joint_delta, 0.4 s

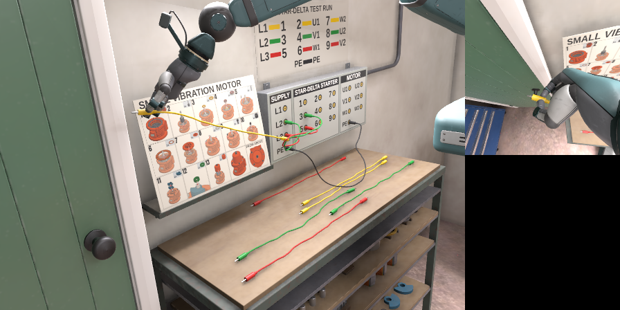R joints -53 50 57 33 93, 512 659 1305, -16 79 -59, 86 -19 -48, 1, tips 18 36 106, 19 57 108, 6 45 62. Torso joints 870. Camera -183 1025 1472, 72 -61 -33, -66 -74 -9

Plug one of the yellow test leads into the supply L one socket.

R492507496487502499t501505498i501495498m500500500
